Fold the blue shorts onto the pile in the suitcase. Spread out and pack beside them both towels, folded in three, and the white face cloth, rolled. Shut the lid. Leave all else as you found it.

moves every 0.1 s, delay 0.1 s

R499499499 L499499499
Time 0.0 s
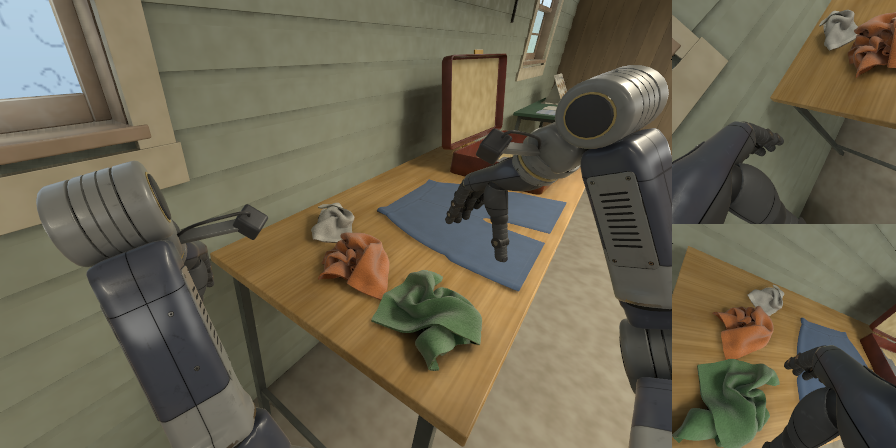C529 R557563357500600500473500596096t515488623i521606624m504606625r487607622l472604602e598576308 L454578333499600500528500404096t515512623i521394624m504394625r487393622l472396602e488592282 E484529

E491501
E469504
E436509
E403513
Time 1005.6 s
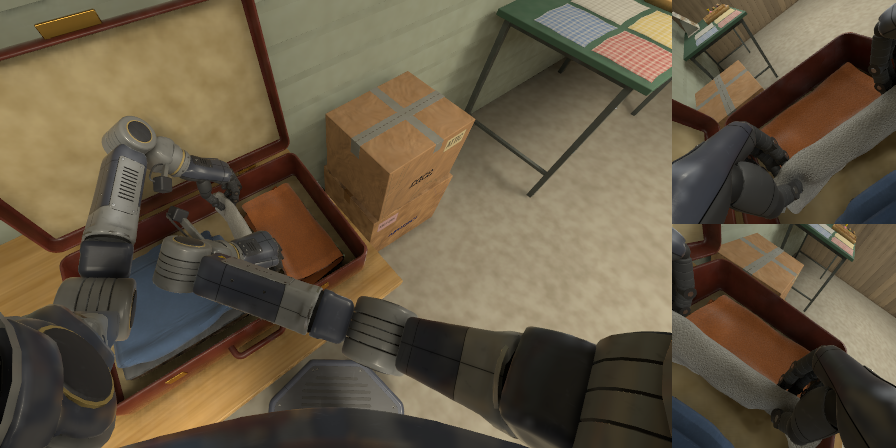C560 R459657319486599508579506561012t513534624i521562625m504562626r487558622l472557609e518615271 L436657356500599484410493456010t521464624i521438626m504441625r487445622l473444609e415614280 E501560

R502505499 L501505499501500498500
R501504499501500499500 L501505499501500498500
R501505499501501498500 L501504499502500499500
R501505499t503514496 L502504499502500499500
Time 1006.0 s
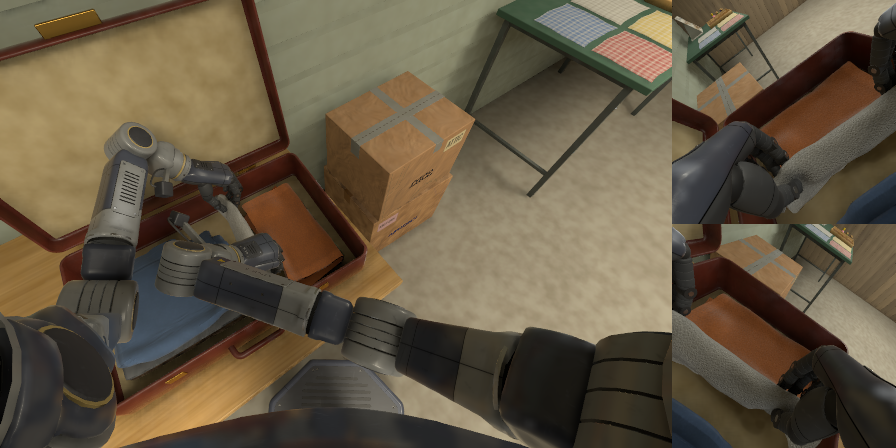C560 R460659319489599509579503561012t513535624i521562625m504562626r487558622l472557609e518615271 L436660356503599485410496456010t521464624i521438626m504441625r487445622l473444609e416614280 E501560

R501504499501500499500 L501504499
R502505499501500499500 L501505499501500498500
R502505499501500498500 L502505499
R502505499501500498500 L501505499501501499500m500504498
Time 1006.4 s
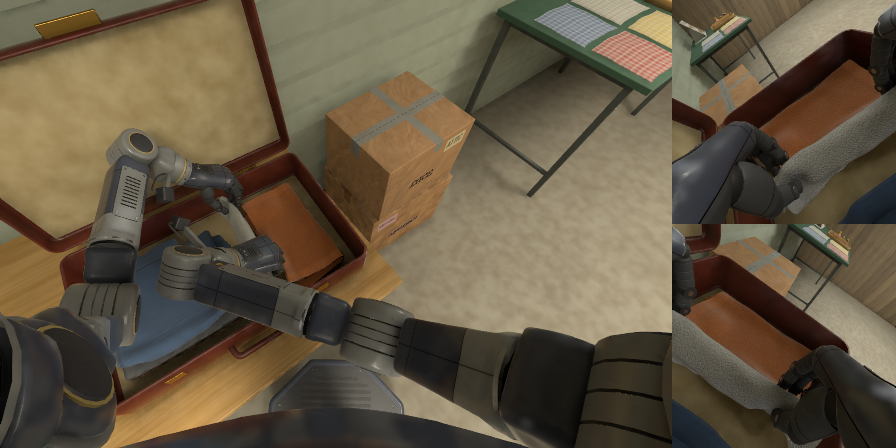C560 R460662319491599510579501561012t513535624i521562625m504562626r487558622l472557609e517615271 L437662356505599487410499456010t521464624i521438626m504441626r487445622l473444609e417615279 E501560

R501504499501500499500t503513496 L501504499501501499500
R501505499501500499500 L501504499501500498500
R501505499502500499500 L501505499
R501504499502500499500 L501505499501500499500i500510497
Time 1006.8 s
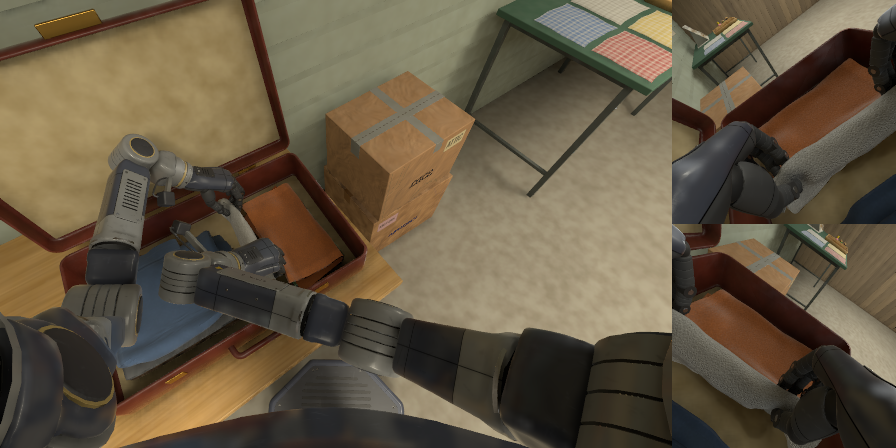C560 R460665320493599512579498561012t513535624i521562625m504562626r487558622l472557609e516615270 L437665356507599488410501456010t521464624i521438626m504441625r487445622l473444609e417616278 E501560

R501505498501500498500 L501505499501500499500
R501505499 L501504499501500498500
R501504499501501499500 L501504499
R501504499501501499500 L501505499501500499500
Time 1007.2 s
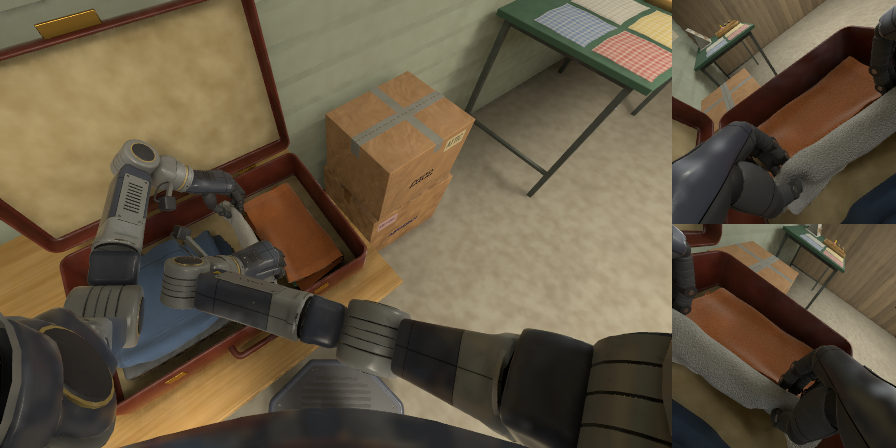C560 R460667319495599513579496561012t513535624i521562625m504562626r487558622l472557609e515614270 L437667356509599489410504456010t521464624i521438626m504440625r487445622l473444609e418616278 E501560

R501505499501500498500 L501505499502500499500
R502505499 L501504499502500499500
R502505499501500499500 L501504499501500499500
R501505499501500499500 L501505499501500498500
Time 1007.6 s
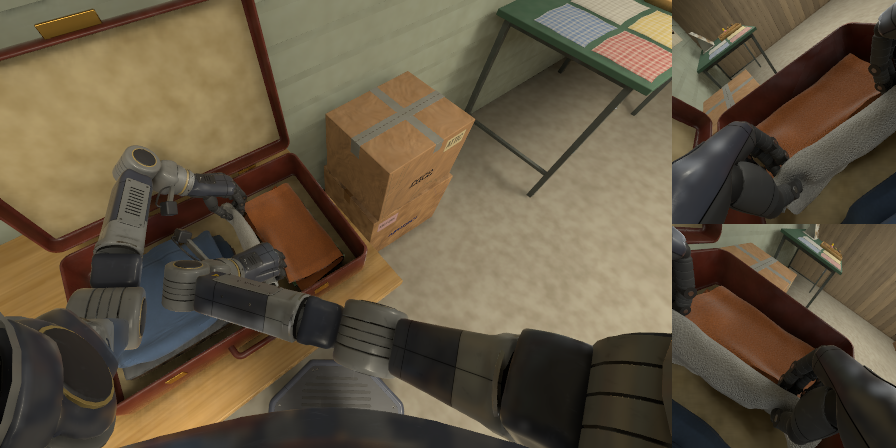C560 R461669320497599514579494561012t513535624i521562625m504562626r487558622l472557609e514613270 L437670356511599491410506456010t521464624i521438626m504440626r487445622l473444609e418617278 E501560

R500505499501500499500 L501505499
R501505498501500499500 L501504499501500499500
R501504498501500498500 L501504499501500499500
R501504499 L501504499501500499500
